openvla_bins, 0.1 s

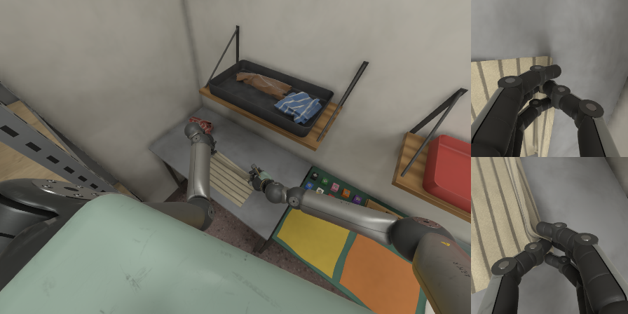R 93 92 840, -23 -16 96, 79 -61 9, 0, tips 0 -6 145, 23 -6 144, 0 10 149, -23 -1 144. L -129 -42 935, 20 29 94, 59 -80 12, 0, tips 0 1 143, 23 4 144, 0 -13 151, -23 2 144. Base. Head 23 54. Camera 829, 0 -58 -82

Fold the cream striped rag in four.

123 135 126 127 129 127 0 128 128 128 128 128 128 128 128 128 128 128 128 123 135 126 126 127 128 0 128 128 128 128 128 128 128 128 128 128 128 128 128 128 128 128 128
